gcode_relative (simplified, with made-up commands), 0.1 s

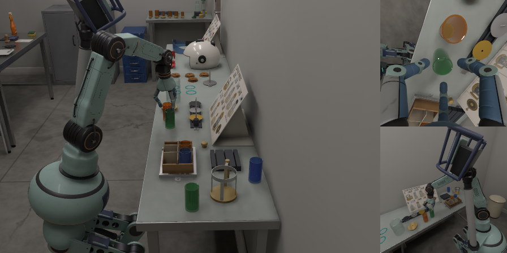R 335 329 126, 9 8 -99, 99 -14 8, 63, tips 0 -40 146, 34 20 146, -34 20 146. Base. Camera 291 -1430 878, 8 89 -45, 100 -9 -1

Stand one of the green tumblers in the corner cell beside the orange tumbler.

G91 G1 X0.3 Y-0.9 Z-2.5 A0.0 B0.0 C0.0 S63.9
